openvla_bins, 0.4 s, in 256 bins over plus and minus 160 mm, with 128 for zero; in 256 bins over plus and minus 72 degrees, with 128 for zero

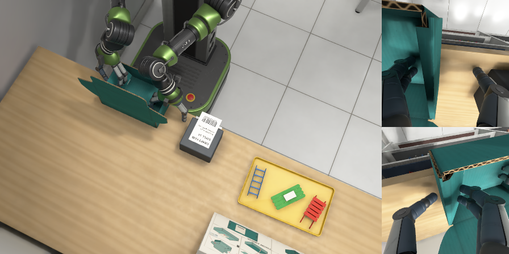R -288 -168 1578, 2 72 69, 88 32 -35, 39, tips 0 -24 144, 12 35 146, -12 30 147. L -82 -57 1571, -11 46 88, 91 41 -11, 110, tips 0 64 146, 12 -64 146, -12 -63 147. Base. Camera 1489, 2 -32 -95

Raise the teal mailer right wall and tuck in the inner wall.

125 127 132 125 125 130 60 128 131 128 128 126 128 128 126 128 128 128 128 128 128 128 192 128 128 128 128 128 128 128 128 128 128 128 128
